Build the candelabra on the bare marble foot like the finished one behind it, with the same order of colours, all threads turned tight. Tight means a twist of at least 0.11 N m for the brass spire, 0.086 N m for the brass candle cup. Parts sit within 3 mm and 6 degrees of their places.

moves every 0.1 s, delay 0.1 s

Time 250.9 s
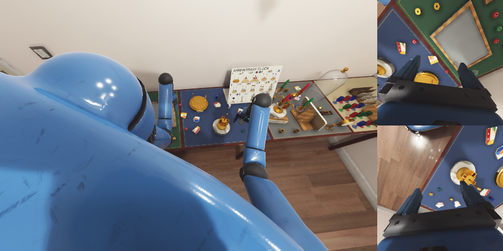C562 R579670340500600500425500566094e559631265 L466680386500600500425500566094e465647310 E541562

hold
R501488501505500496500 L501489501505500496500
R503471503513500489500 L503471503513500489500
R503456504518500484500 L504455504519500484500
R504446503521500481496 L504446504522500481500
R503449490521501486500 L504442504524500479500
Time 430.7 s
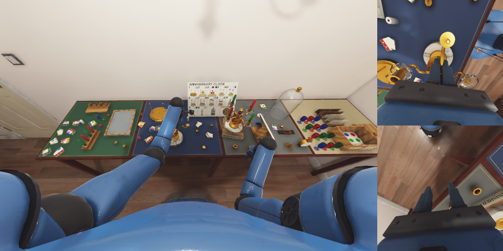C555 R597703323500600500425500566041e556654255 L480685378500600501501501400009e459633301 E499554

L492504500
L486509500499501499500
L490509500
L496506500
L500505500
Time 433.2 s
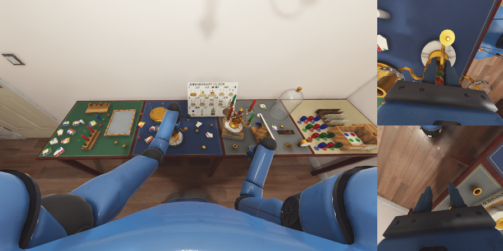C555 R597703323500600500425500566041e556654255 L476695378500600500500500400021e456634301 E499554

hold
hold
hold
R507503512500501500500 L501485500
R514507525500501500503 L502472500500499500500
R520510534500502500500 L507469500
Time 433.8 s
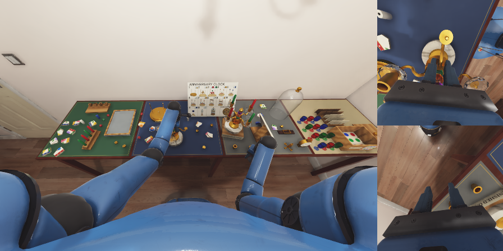C554 R601704329500600500425500567041e560653261 L477689378501600500500500400021e457634301 E499554

R523512540500502500504 L512473500
R525513542500502500500 L509483501
R524513541500503500500
R520510534
R514507525501501499500 L500500499
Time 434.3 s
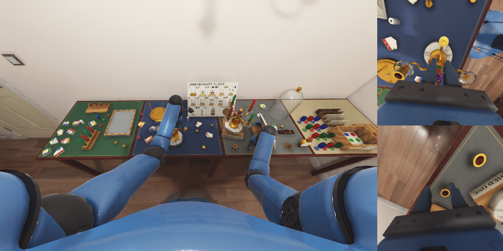C555 R613712350499600499428500570045e572643282 L480681378500600500501500400021e458632302 E499554

R507504513
hold
R500499500
hold
R500501500
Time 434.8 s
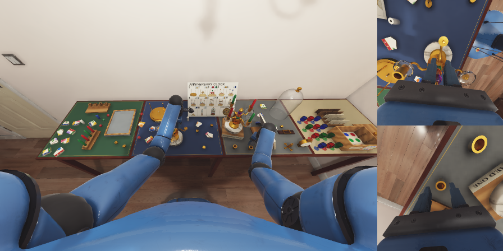C555 R615713353500600500429500570045e574641286 L480681378500600500501500400021e458632302 E499554

R500505500
R500510501
R500513501
R499514500
R499513499
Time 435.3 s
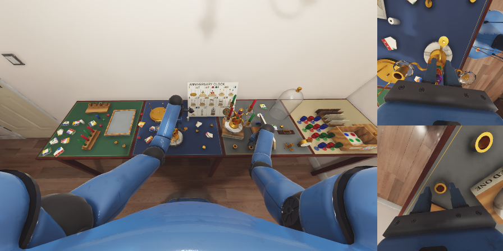C555 R615718354500600500429500570045e575640287 L480681378500600500501500400021e458632302 E499554

R500512500501501500500
R500508500
R500505500
hold
hold
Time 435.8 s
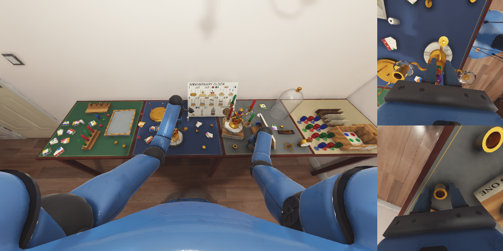C555 R615723354500600500429500571045e576639288 L480681378500600500501500400021e458632302 E499554

R500499500500500500477
hold
hold
hold
hold
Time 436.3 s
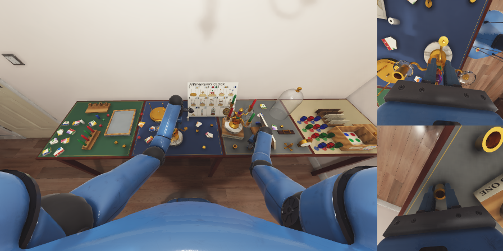C555 R615723354500600500429500571026e576639288 L480681378500600500501500400021e458632302 E499554

hold
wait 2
R500484499 L509508488499498501500
R500467499 L518519475499496502500
R501456501501504501500 L524527466501497501500
R503451504503509503500 L527530462503499499500
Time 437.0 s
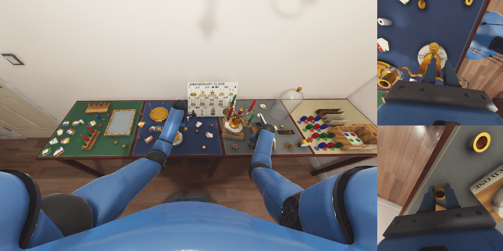C555 R615710354500600501431499573026e574641285 L487689369499600500504500400021e460638294 E499554

R506447512505516505500 L528533460505501495500
R508445521506521506500 L527535461508503489500
R509445528507519506500 L523532460512502481500
R508448533507514505500 L517526459514499474500
R503449536508505504500 L503516460516495471500
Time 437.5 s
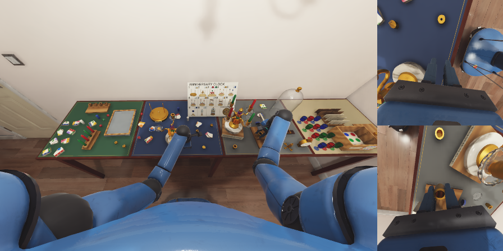C555 R619681366492599515458484589026e580635291 L500706346526595517505516401021e451652264 E499554

R497451538508496503500 L488507462516493473500
R488454540509487502500 L472510466511502490500
R480456540510479500500 L459520471506514509500
R473462537509472498500 L452528480502521520500
R467468535509467497500 L447531486500523524500
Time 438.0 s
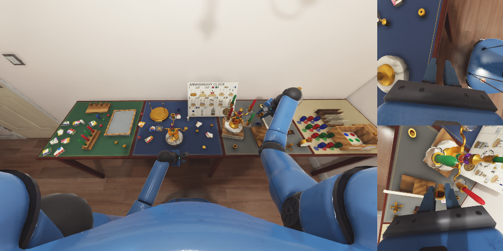C554 R611656388484595527434469569026e584623306 L484715330536589527493532405021e440654238 E499554

R462473529510464497500 L444531488497524523500
R459476523510463497500 L442530489495523521500
R456480519509464496500 L441528490493522519500
R454484517510464496500 L443525490491521517500
R453488515510464497500 L451520492491517514500
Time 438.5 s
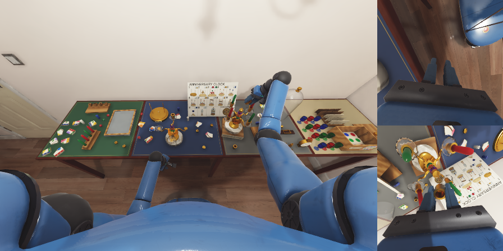C554 R588644402470591528405468503026e577615315 L453732323508599508444512418021e442654241 E499554

R453490515511464497500 L461515494492513510500
R452491514512464497500 L478508497495507505500
R451492512512465498500 L493502500498502502500
R450492510513465498500
R449493510515465498500 L499499500
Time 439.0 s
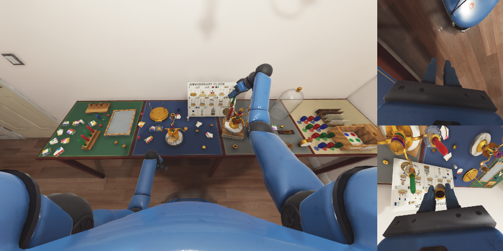C555 R561639409457587523426480436026e568610321 L442736322500600500434500425021e442655245 E499554

R448493511517466498500
R447493510517467498500
R446493509518467498500
R450494508518470498500
R470496505511482499500
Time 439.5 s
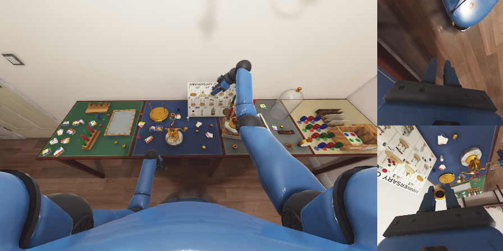C555 R531636415447582520479511403026e556606325 L442736322500600500434500425021e442655245 E499554

R491497501504494500500
hold
hold
hold
hold
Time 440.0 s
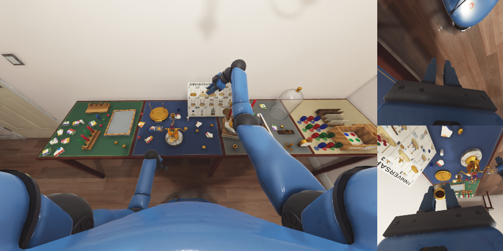C555 R529636415446582520485514402026e555605326 L442736322500600500434500425021e442655245 E499554

R475497504509487499500
R451494507519473499500
R443493507523470498500
R443493507524471498500
R443493506525472498500
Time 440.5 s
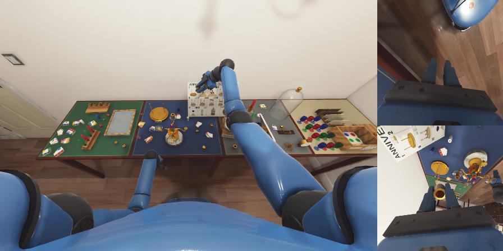C555 R506633419440577521526544414026e546601327 L442736322500600500434500425021e442655245 E499554

R443493504526473498500
R442493503528474498500
R441493501529474498500
R440495498529476497500
R439497494528477497500
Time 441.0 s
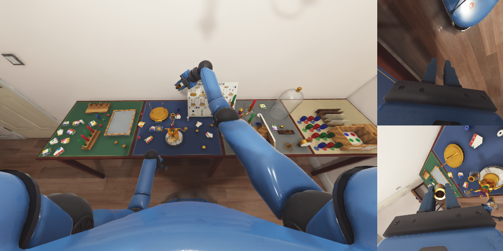C555 R473630420431568527561574470026e531598327 L442736322500600500434500425021e442655245 E499554

R440501487526479498500
R443504480524481499500
R450511469518483499500
R458517461512485499500
R469523454507488498500
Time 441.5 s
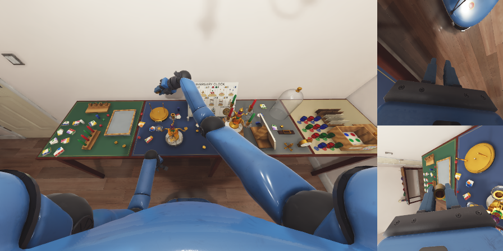C555 R443635407424560526565573522026e519607318 L442736322500600500434500425021e442655245 E499554

R479527449504489495500
R489531447502490491500
R498533447501491488500
R507537449500492484500
R516539452499494480500
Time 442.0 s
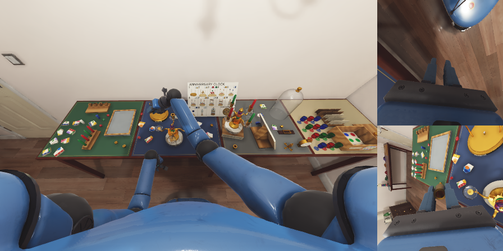C555 R438653378433573515572558538026e517626302 L442736322500600500434500425021e442655245 E499554

R527539455497496476500
R536538459495497472500
R545534464494498469500
R551528468494499469500
R548520474494500472500
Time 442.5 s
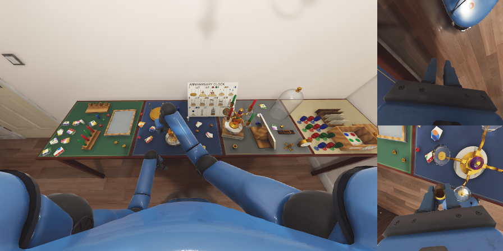C555 R459673356478597505590518539026e517635290 L442736322500600500434500425021e442655245 E499554

R539513481495500477500
R523506491497500487500
R508501498
R502499500499501499500
hold
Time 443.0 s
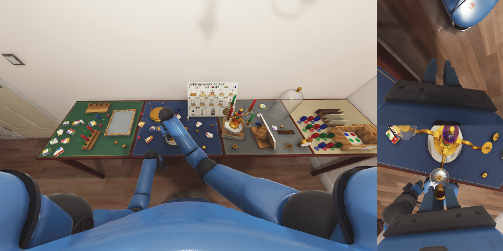C555 R470676351500600500592500539026e517636288 L442736322500600500434500425021e442655245 E499554

R499501501
R497507506
R496512510500500499500
R497511508
R499508503
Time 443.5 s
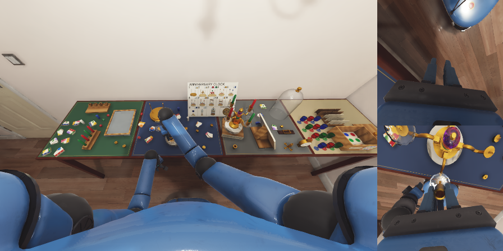C555 R468681354501600500592499538026e515634291 L442736322500600500434500425021e442655245 E499554

R500507500
R501508499
hold
hold
hold
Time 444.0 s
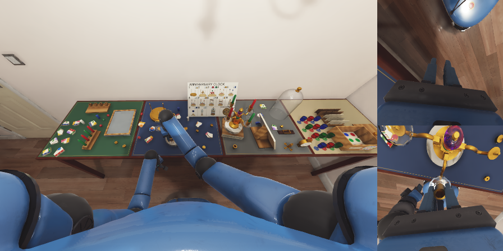C554 R468683354500600500592500539026e516635291 L442736322500600500434500425021e442655245 E499554

R500501501500523500500
R500501500500546500500
R500501500500554500500
R501501500500554500500
R501501500500554500500
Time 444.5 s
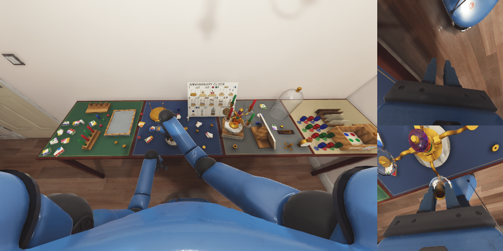C555 R468683354500600500593501464026e516635290 L442736322500600500434500425021e442655245 E499554

R500501500499554499500
R500501500499553499500
R500501500500554499500
R501501500500554500500
R501501500499553500500
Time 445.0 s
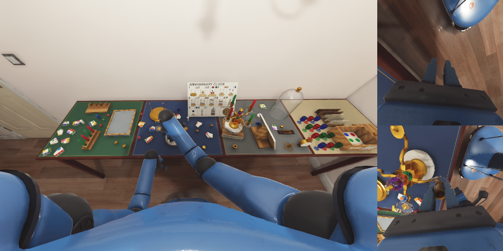C555 R468683354500600501517501401026e516635290 L442736322500600500434500425021e442655245 E499554

R501501500499554500500
R501501500499554500500
R500501500499554500500
R500501500499554500500
R500501500499554500500
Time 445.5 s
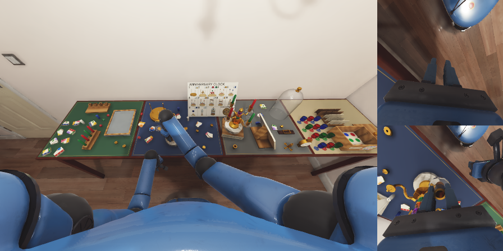C555 R468683354500600501423500436026e516634291 L442736322500600500434500425021e442655245 E499554

R501500500499554500500
R501500500500553500500
R501500500500553500500
R501500500500554500500
R501500500500554500500
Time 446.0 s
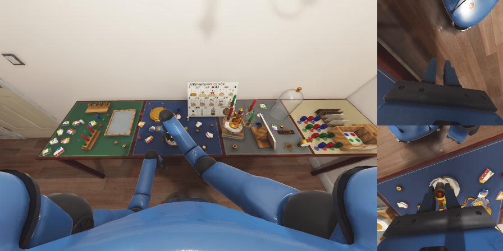C555 R468684354500600500406500533026e516634291 L442736322500600500434500425021e442655245 E499554

R500500500500554500500
R500500500500554499500
R501500500500553499500
R501501500500553500500
R501501499499554500500
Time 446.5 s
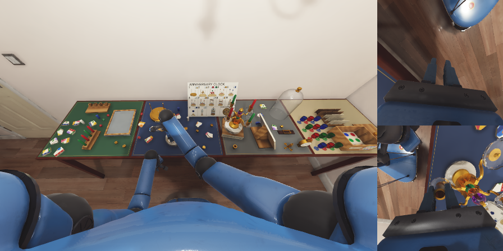C555 R468683354500600501480499598026e516635290 L442736322500600500434500425021e442655245 E499554

R501501499499550500500
R501501499499531500500
hold
hold
hold
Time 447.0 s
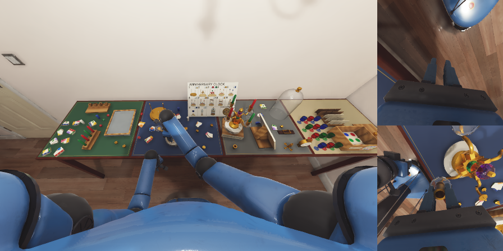C555 R469683354500600500528500596026e516635290 L442736322500600500434500425021e442655245 E499554

R500501500500500500510
R500501500499500500509
R500500500499500500500
hold
hold
hold
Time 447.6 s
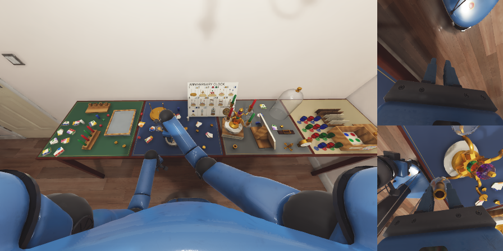C555 R469684354500600500529500596035e516635290 L442736322500600500434500425021e442654245 E499554

R500500500500488500500
R500500500500466500500
R499499500500451500500
R499499500500447500500
R500500500500446500500
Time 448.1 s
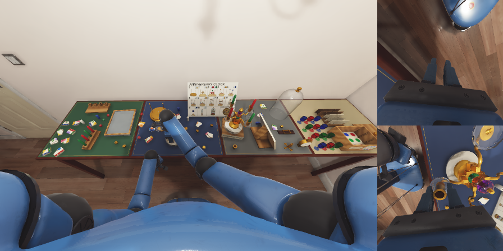C555 R468684354500600500474500597035e516635290 L442736322500600500434500425021e442655245 E499554

R500500500500446500500
R500499500500447500500
R500499500500446500500
R500500500500446500500
R500500500499447500500
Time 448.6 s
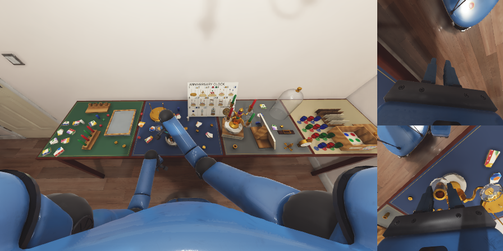C555 R468684354500600500404500527035e516635290 L442736322500600500434500425021e442655245 E499554

R500500499499446500500
R500500500500447500500
R500500500500447500500
R500499500500446500500
R500499500500446500500
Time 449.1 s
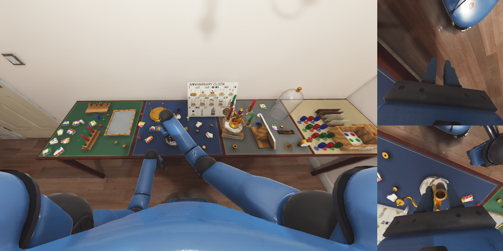C555 R468684354500600500428500431035e516634291 L442736322500600500434500425021e442655245 E499554

R500500499500447500500
R500500499500447500500
R500500500500446500500
R500500500500446500500
R500499500500447500500
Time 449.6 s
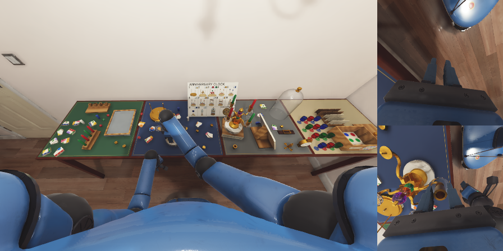C555 R468684354500600500523500403035e516634291 L442736322500600500434500425021e442655245 E499554

R500499500500447500500
R500500500500446500500
R500500500500446500500
R500500500500447500500
R500500500500459500500
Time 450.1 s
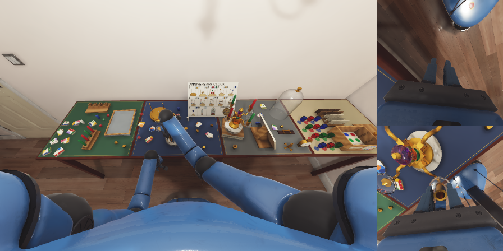C555 R468684354501600500595499470035e516634291 L442736322500600500434500425021e442655245 E499554

R500499500500481500500
R500499500500495500500
hold
R500500499500500500487
hold
hold
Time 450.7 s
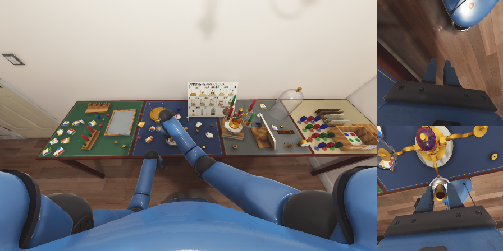C555 R468684354501600500600499497035e516634290 L442736322500600500434500425021e442655245 E499554

hold
hold
hold
hold
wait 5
R500500500500523500500
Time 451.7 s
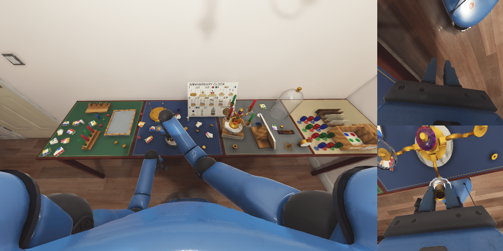C555 R468684354501600500600499497026e516634290 L442736322500600500434500425021e442655245 E499554

R500500500500547500500
R501500500500553500500
R501500500500553500500
R501500500500554500500
R501500500500554499500
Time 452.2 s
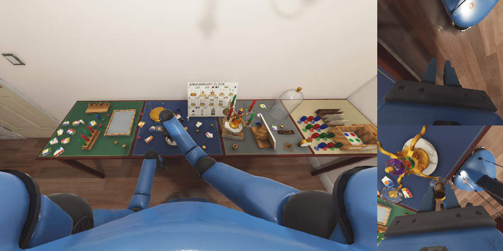C555 R468684354499600500554501416026e516635290 L442736322500600500434500425021e442655245 E499554

R501500500499554499500
R500501499499554499500
R500501499499553500500
R501501499499553500500
R501501499499554500500
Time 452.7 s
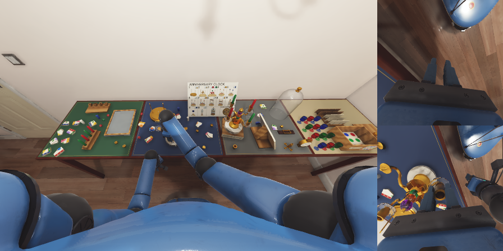C555 R468684354500600501455501411026e516635290 L442736322500600500434500425021e442655245 E499554

R500501499499554500500
R500501499499554500500
R500500500499554500500
R500500500499554500500
R500500501500554500500
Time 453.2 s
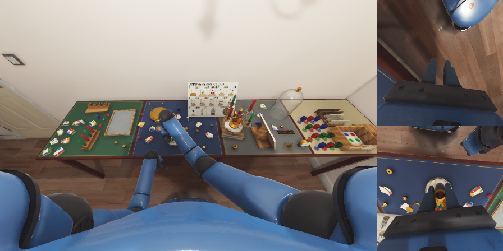C555 R468684354500600500400500494026e516634291 L442736322500600500434500425021e442655245 E499554

R500500501501554500500
R501500500501554500500
R501500500500553500500
R501500500499553500500
R501500500499554499500
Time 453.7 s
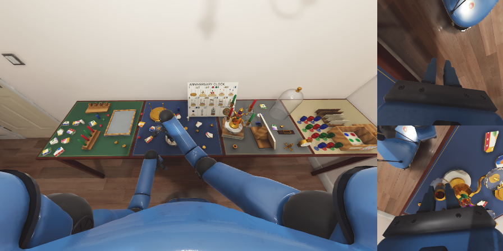C555 R468684354499600500444500583026e516635290 L442736322500600500434500425021e442655245 E499554

R500500500500554499500
R500501499500554499500
R501501499499553500500
R501501499499553500500
R500501499499550500500
